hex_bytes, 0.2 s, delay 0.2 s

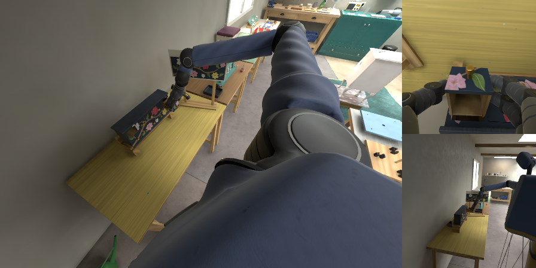R -192 633 739, -36 91 19, -49 -1 -87, 65, tips 0 -44 177, 15 43 178, -15 43 178. Base. Camera 859, 0 80 60, 100 0 0

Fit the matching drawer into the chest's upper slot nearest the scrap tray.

7C380C825800800800ABB800800800800800800800800800800800800
